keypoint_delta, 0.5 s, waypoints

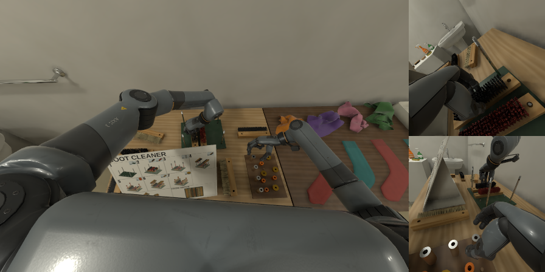R 263 661 271, -29 85 -43, -83 -1 55, 49, tips 17 14 124, 26 79 125, 6 79 125, -13 40 67. L -63 678 430, -2 100 1, 99 2 11, 23, tips 18 -28 123, 25 -68 124, 6 -67 123, -14 -43 56. Base. Head 4 60. Camera 742, 0 86 50, 100 0 0

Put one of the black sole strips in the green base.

R500501503503500497496501502t500500500i500500500m500500500r500500499 L499499501486500497516501500t503465485i499518494m500517493r500500500
